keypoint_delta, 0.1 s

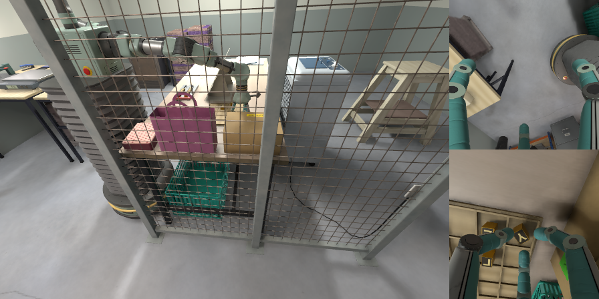R 75 526 949, 2 100 -1, -42 0 -91, 35, tips 0 -26 147, 22 12 147, -22 13 146. L -1071 310 1574, 0 100 0, 99 0 -17, 142, tips 0 82 147, 71 -41 147, -71 -41 147. Base. Camera 579, -3 63 78, 100 5 0

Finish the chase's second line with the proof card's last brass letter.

R500517501502501504498500495t500500500i500500500m501499500 L500500500
